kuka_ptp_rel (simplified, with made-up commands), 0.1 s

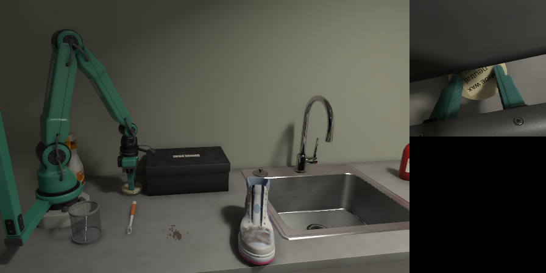R joints -31 9 146 25 -149, 216 129 34, 0 0 -100, 0 -100 0, 43. Camera 354 -912 542, 13 95 -30, 99 -14 0

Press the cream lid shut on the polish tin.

PTP_REL {A1 0.00, A2 -2.75, A3 -0.35, A4 2.97, A5 2.25}
GRIP(41.9)
